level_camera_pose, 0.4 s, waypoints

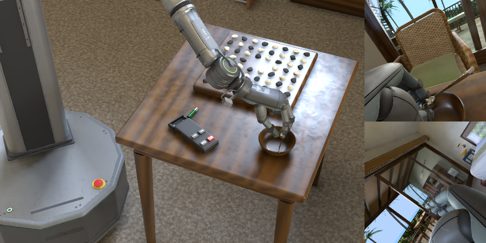R -572 816 757, 96 -14 -23, -25 -13 -96, 114, tips 18 -13 147, 25 124 148, 5 125 149, -15 125 145, -33 123 122. L 254 1266 1254, 27 94 -21, -95 30 10, 0, tips 19 -49 146, 27 -65 148, 8 -65 148, -12 -51 67, -26 -49 60. Camera 1316, -2 70 72, 100 2 0
R357704439596486477475487404114t500500500i500500500m500500500r500500500l500500500 L564817564527594479405530510000t500500500i500500500m500500500r500500500l500500500

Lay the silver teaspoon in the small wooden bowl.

R357705439596486477475486404114 Lt502474488i498510496m499510495
